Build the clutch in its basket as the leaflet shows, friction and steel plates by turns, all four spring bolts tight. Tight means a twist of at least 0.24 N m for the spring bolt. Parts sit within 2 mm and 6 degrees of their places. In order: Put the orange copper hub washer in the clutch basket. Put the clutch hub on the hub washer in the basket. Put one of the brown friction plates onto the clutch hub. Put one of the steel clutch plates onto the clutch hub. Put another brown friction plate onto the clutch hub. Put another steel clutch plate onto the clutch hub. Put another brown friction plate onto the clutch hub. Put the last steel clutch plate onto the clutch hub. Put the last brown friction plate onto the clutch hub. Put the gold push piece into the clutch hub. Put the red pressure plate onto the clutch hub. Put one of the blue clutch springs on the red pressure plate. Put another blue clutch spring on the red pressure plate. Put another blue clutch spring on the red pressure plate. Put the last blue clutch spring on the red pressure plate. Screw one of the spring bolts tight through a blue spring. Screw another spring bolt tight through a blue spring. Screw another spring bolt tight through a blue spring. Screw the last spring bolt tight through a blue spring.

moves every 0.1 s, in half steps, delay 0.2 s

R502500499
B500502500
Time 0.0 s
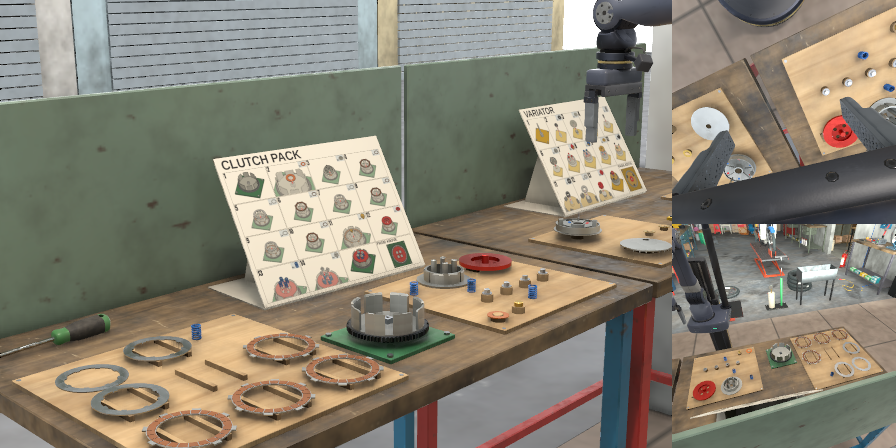C513 R628568704500600501421501439110e677491637

B501507500
B502515500
B503522500
B504529500
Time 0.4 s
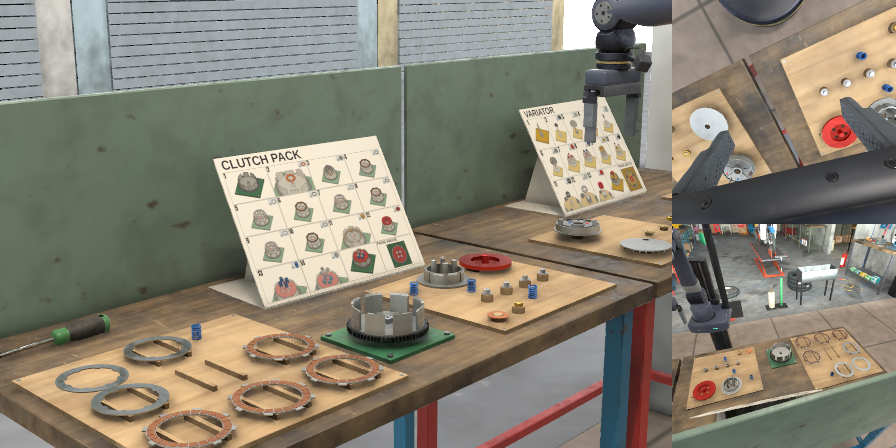C513 R627568703500600501421500439110e676491636

B506536499
B507543499
B507548500
B507553500
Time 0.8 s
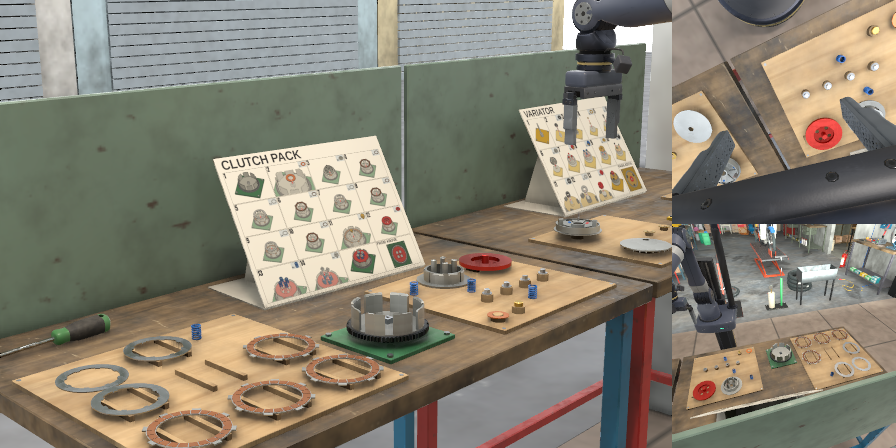C513 R615568696500600501421500439110e666491630

B508558499
B509562499
B510565500
B510568500
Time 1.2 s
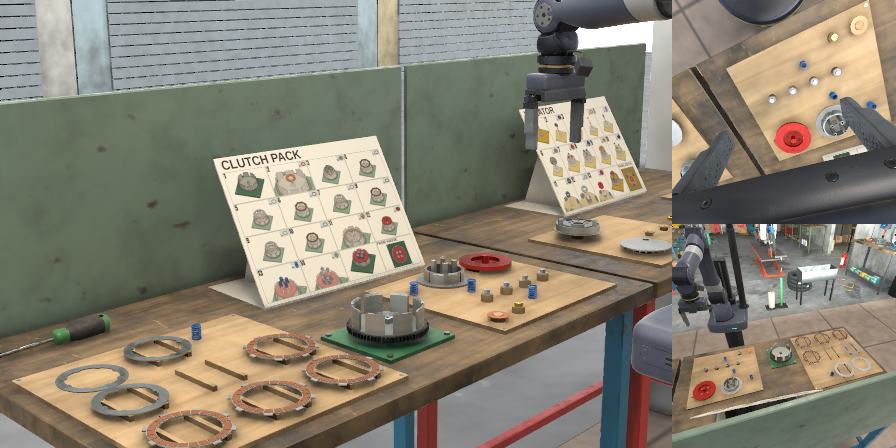C513 R594568684500600501421500439110e646491619

B510570499
B510571499
B510571499
B510570500
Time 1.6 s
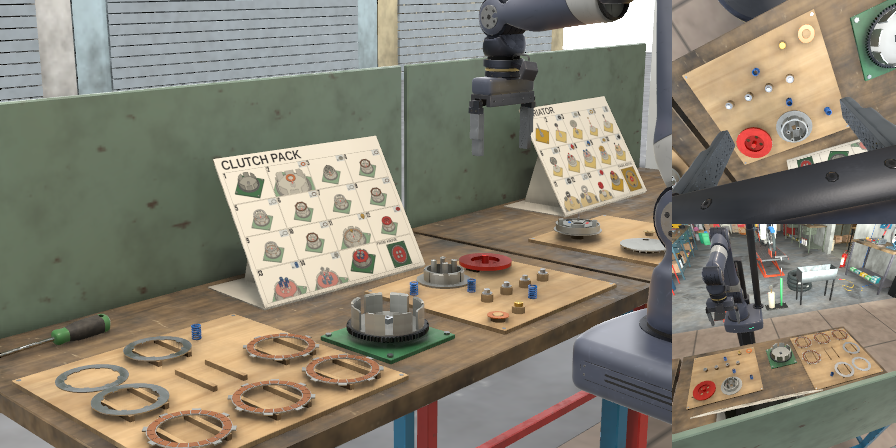C513 R568568669500600501420500439110e620491605

R503498501 B510570500
B510568499
B509564499
B509560500
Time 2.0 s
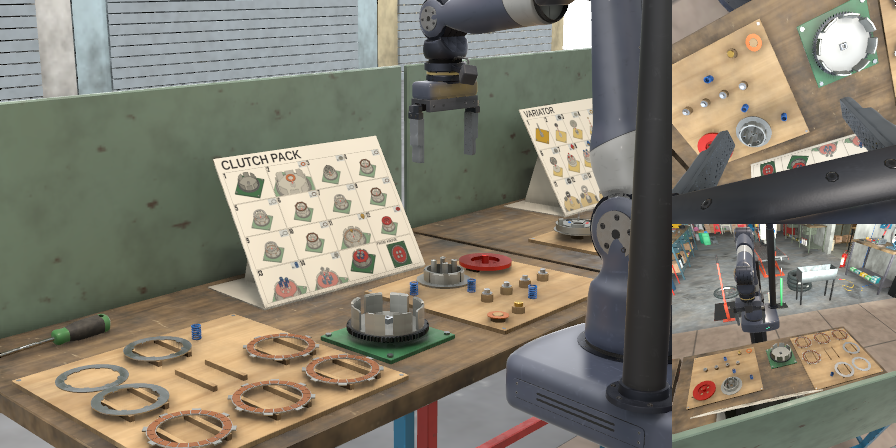C513 R541568654500600501420501439110e593491589

B508556500
B508551499
B507546499
B506540500
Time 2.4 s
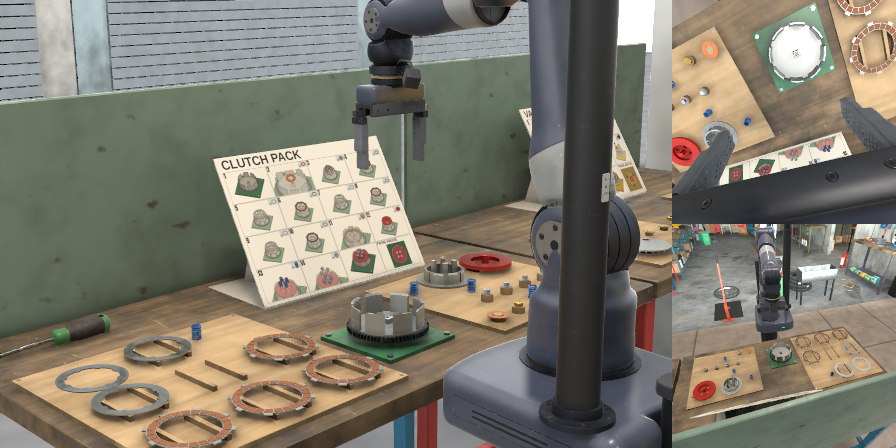C513 R518568642500600501420501440110e569491577

B504533500
B503526500
B503520500
B502512500
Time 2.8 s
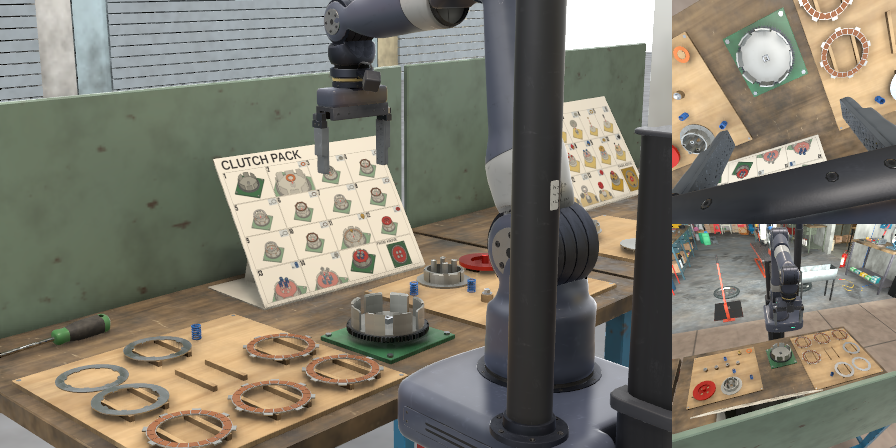C513 R503568633500600501420501440110e551491566

hold
hold
hold
hold
